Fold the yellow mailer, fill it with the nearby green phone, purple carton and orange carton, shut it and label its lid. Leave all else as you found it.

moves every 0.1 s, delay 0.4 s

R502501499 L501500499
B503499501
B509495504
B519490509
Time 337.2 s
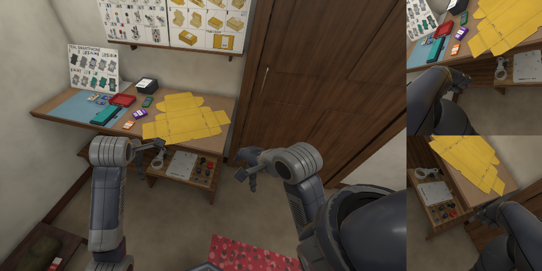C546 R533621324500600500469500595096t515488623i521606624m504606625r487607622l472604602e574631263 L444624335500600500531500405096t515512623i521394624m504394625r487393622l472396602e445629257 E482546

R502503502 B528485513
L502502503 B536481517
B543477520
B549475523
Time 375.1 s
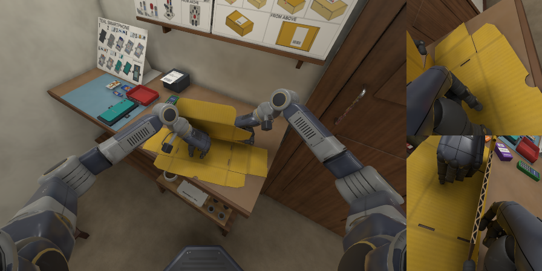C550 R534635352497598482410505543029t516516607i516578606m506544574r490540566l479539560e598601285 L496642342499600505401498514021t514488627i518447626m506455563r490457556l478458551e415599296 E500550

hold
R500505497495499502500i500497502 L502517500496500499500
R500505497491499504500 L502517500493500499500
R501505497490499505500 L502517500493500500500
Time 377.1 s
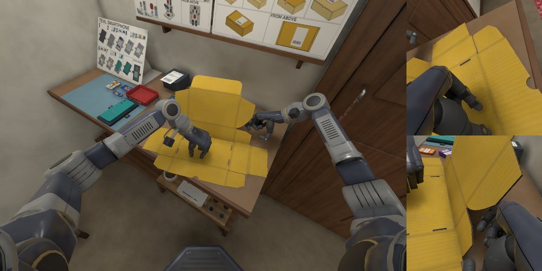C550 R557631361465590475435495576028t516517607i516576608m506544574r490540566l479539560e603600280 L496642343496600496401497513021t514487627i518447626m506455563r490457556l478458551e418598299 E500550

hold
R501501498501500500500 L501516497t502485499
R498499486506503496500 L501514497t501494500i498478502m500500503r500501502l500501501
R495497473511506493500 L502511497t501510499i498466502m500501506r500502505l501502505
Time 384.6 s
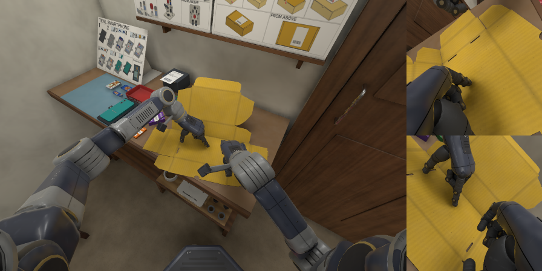C550 R519628327499599514490486599029t516516607i516577607m506544574r490540566l479539560e571631256 L490643360499600501402499521069t515510623i515394624m506457574r490460566l479461559e424592305 E500550

R489525489503511500500e491502484 Lt498495501
R494527495502509500500e502500497 Li502496498
R498524499501506500500e507499504 Li502496498
R499518499500503500500e508498507 Li502496498
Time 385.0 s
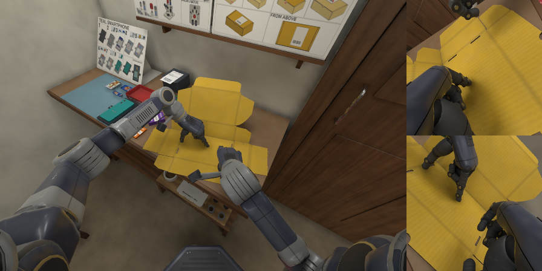C550 R514635322501599517505483598029t516516607i516577607m506544574r490540566l479539560e562634244 L490643360499600501402499521069t515510623i515395624m506457574r490460566l479461559e424592305 E500550

R501512498e507498506
hold
hold
hold
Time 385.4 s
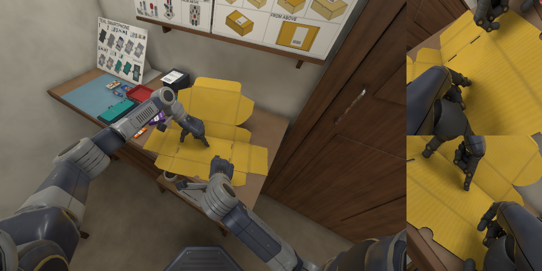C550 R510645321503598519517481597029t516516607i516577607m506544574r490540566l479539560e566633246 L490643359499600500402499521069t515510623i515395624m506457574r490460566l479461559e424592305 E500550

R503504502
R503503504
R503503504t499498500
R503503504t499499500 Li502495498
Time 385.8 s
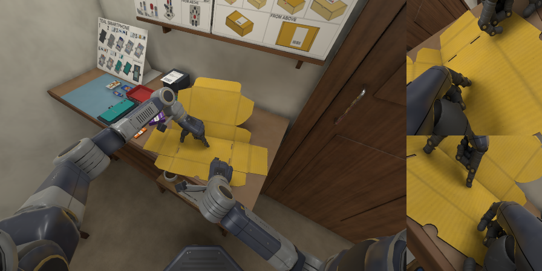C550 R510646321503598519517481597028t517518606i516577607m506544574r490540566l479539560e567633247 L490644360499600501402499521069t515510623i515395624m506457574r490460566l479461559e424592305 E500550

R504503505
R504504504500500500500t499500500
hold
hold
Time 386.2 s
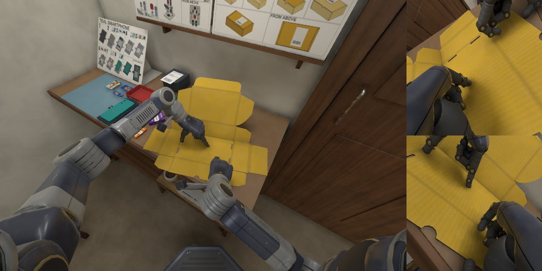C550 R511646322503598518517481597030t516516607i516577607m506544574r490540566l479539560e565634246 L490644360499600501402499521069t515510623i515395624m506457574r490460566l479461559e424592305 E500550

R504503503t499502499e498501500 Lt499495501
R504502503e499500502 Li503495498
R504500503t499503499e501500505 Lt500495501
R504499503e502499506
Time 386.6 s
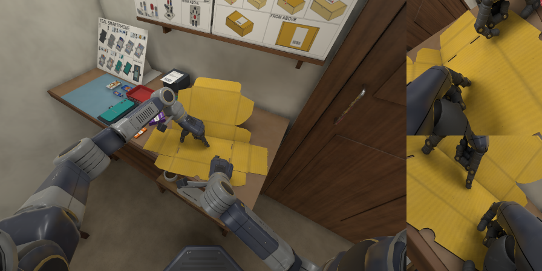C550 R511646323503598518517482597031t516514607i516577607m506544574r490540566l479539560e563634245 L490644360499600501402499521069t514510623i515395624m506457574r490460566l479461559e424592306 E500550

R503497503t500504498e500499505
R503495502e498500504
R503494502t501505498e499500505
R504494503t501504498e500500507 Li504496498
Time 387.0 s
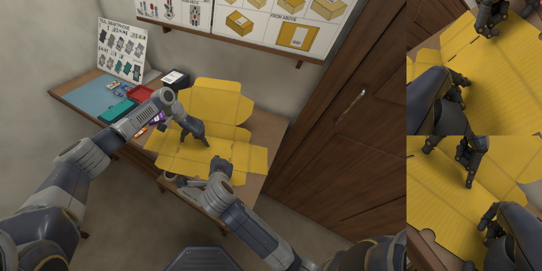C550 R511646323503598518517482597031t515514608i516577607m506544574r490540566l479539560e564634246 L490643360499600501402499521069t515510623i515395624m506457574r490460566l479461559e424592305 E500550

Rt502504498e501500507 Li504496498
R504499502t502505497
hold
hold
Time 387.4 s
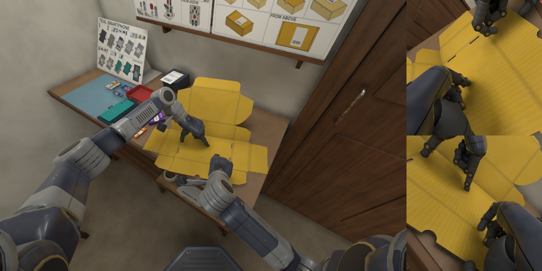C550 R511644323503598518517482597030t515515608i516577607m506544574r490540566l479539560e562634247 L490644360499600501402499521069t515510623i514395624m506457574r490460566l479461559e424592305 E500550

Rt500498500 Li505496498
Rt500496501
R502501497t499497501 Lt498495501
Rt499498501
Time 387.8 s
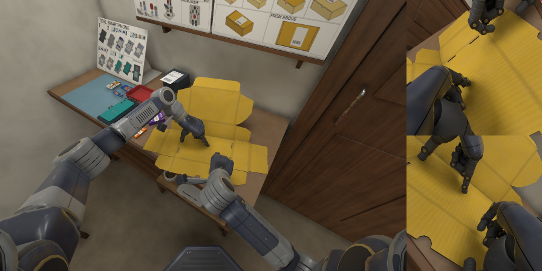C550 R511642324503598519517481597025t517520605i516577607m506544574r490540566l479539560e563634248 L490643360499600501402499521069t515510623i515395624m506457574r490460566l479461559e424592305 E500550

R503502498
hold
hold
hold
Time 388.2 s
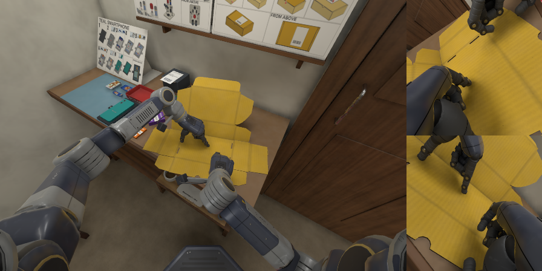C550 R511642324503598518517481597028t516517606i516577607m506544574r490540566l479539560e562634247 L490643360499600501402499521069t516510623i515395624m506457574r490460566l479461559e424592305 E500550

R484498497504494500500 Li504497499
R466495497507487500500 Lt498495501
R459496499508486500500
R458499501508487500500
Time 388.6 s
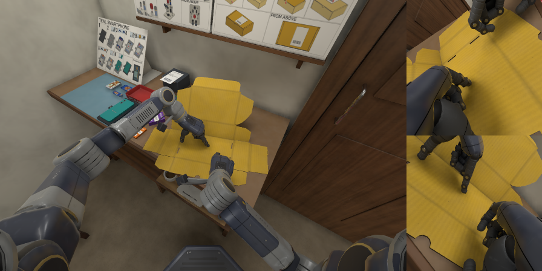C550 R511642323503598518517481597029t516517607i516577607m506544574r490540566l479539560e562634246 L490643360499600501402499521069t515510623i515395624m506457574r490460566l479461559e424592305 E500550

R457502504509487501500e497492537
R456505506509488501500e494491535 Li504496498
R459507506508489501500e490491530
R464509506507491502500e489492523
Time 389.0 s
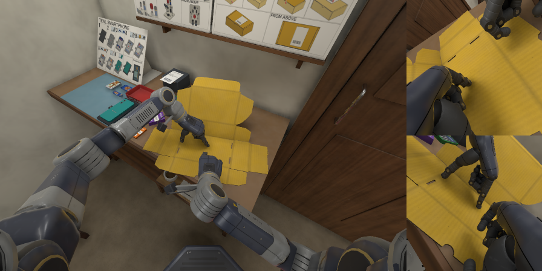C550 R496641323500596529500471596029t516516607i516577607m506544574r490540566l479539560e563632258 L490643360499600501402499521069t515510623i515395624m506457574r490460566l479461559e424592305 E500550

R476515507505495502500 Lt497495501
R487519507
R497513510
R503504513
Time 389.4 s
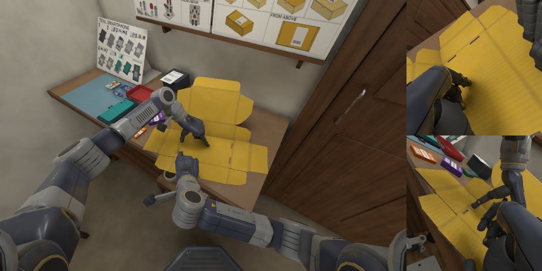C550 R477643326493591540484459590029t516516607i516577607m506544574r490540566l479539560e560628271 L490643360499600501402499521069t515510623i515395624m506457574r490460566l479461559e424592305 E500550

R504501509
hold
hold
hold
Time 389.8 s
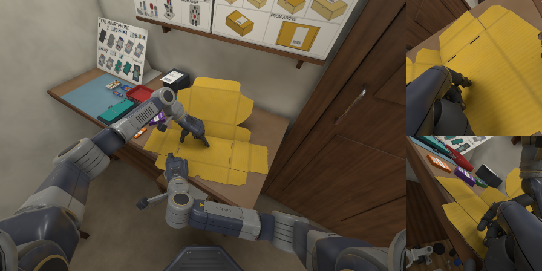C550 R471648330491590543482456588029t516516607i516577607m506544574r490540566l479539560e558628273 L490643360499600501402499521070t515510623i515395624m506457574r490460566l479461559e424592305 E500550

hold
R501500500
R500500501
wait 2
R501500500
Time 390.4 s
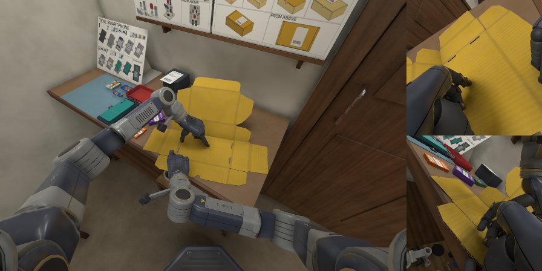C550 R471648332491590543482457588029t516516607i516577607m506544574r490540566l479539560e558628273 L490643360499600501402499521070t515511623i515395624m506457574r490460566l479461559e424592305 E500550

hold
R501499500 Li505496498
R501495500
R501490501499500500500
R503489503497502499500
R505489505495504499500
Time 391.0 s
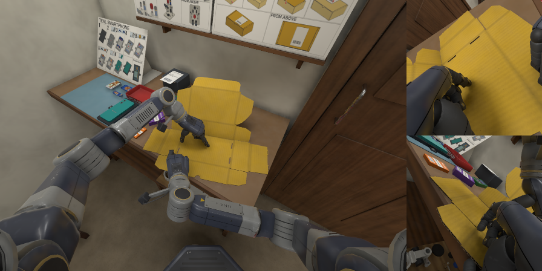C550 R471648332491590543482457588029t516516607i516577607m506544574r490540566l479539560e558627273 L490643360499600501402499521070t515511623i515395624m506457574r490460566l479461559e424592305 E500550

R506486508493505499500t500501499 Li504495498
R508482510492506499500
R511481513492507499500
R514485512493507499500t497503498
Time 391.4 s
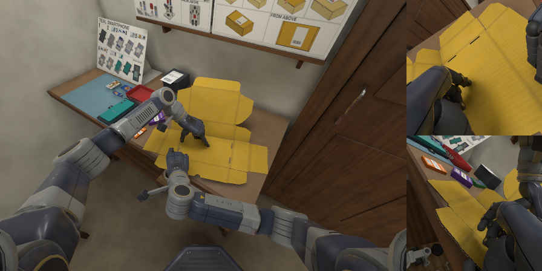C550 R472644333493591540484460590030t516515608i516577607m506544574r490540566l479539560e556626276 L490643360499600501402499521070t515511623i515395624m506457574r490460566l479461559e424592305 E500550

R522503497495507499500e505501498
R532520482496507500500t496503498e516513477 Li504496498
R542522479495507500500e521518464
R548515484495508500500e520517459
